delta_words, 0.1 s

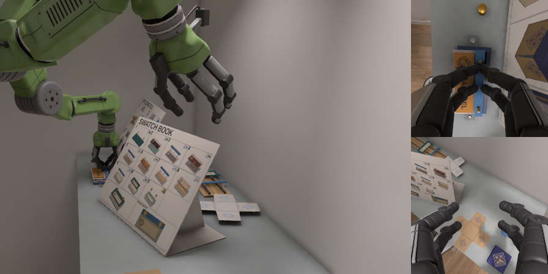R -2 96 661, 36 79 49, 81 0 -59, 63, tips 18 -40 147, 18 40 147, -18 40 147, -18 -40 147. L -354 451 1409, -8 97 22, 94 0 35, 0, tips 18 7 146, 18 -7 146, -18 -10 146, -18 10 146. Base. Camera 496, 1 22 97, 100 -6 0

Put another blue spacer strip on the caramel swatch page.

R right 0 tipaway 0 open 1t500500500i500501500m500500500r500501500 L right 0 tipaway 0 open 19t500512501i500489501m500491501r500509501 B500500500
